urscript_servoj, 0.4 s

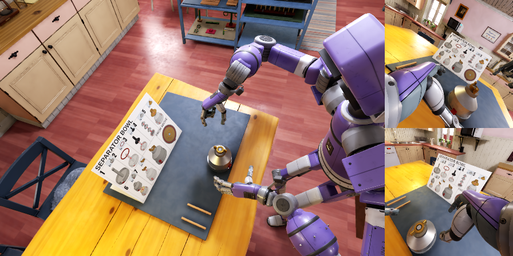R joints 101 53 -67 117 71 -74 73, 499 -103 1138, -6 41 -91, 100 -3 -8, 37, tips 14 11 124, 15 82 126, 6 44 74, -10 40 65. L joints 51 67 -57 137 8 -34 132, 436 80 1048, 24 -86 -44, -96 -27 0, 96, tips 15 28 114, 21 -122 114, 4 -122 115, -13 -122 112. Torso joints 483. Base. Camera 536 397 1874, 6 -55 -84, -100 2 -8
servoj([1.7568, 0.9221, -1.1661, 2.0351, 1.2392, -1.2916, 1.2823]) # right
rq_move(157) # right
set_thumb([0.014, 0.011, 0.124]) # right
set_index([0.015, 0.082, 0.126]) # right
set_middle([0.006, 0.044, 0.074]) # right
set_ring([-0.010, 0.040, 0.065]) # right
servoj([0.8921, 1.1755, -0.9919, 2.3843, 0.1366, -0.6019, 2.2977]) # left
rq_move(0) # left
set_thumb([0.015, 0.028, 0.114]) # left
set_index([0.021, -0.122, 0.114]) # left
set_middle([0.004, -0.122, 0.115]) # left
set_ring([-0.013, -0.122, 0.112]) # left
set_torso([0.483])
set_base([0.000, 0.000, 0.0000])

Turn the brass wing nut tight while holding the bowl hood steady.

servoj([1.7380, 1.0063, -1.1218, 1.9842, 1.3480, -1.2289, 1.1707]) # right
set_middle([0.007, 0.044, 0.073]) # right
set_ring([-0.010, 0.040, 0.066]) # right
servoj([0.8534, 1.3097, -0.9563, 2.4340, 0.1162, -0.5244, 2.3725]) # left
set_middle([0.004, -0.123, 0.115]) # left
set_ring([-0.013, -0.123, 0.112]) # left
